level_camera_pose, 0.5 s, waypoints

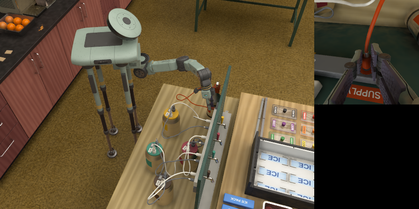R 282 1502 1310, 21 95 -23, 31 16 94, 15. Base. Camera 1822, -3 75 67, 100 4 0
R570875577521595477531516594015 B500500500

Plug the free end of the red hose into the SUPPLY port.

R574876576523594476532516593000
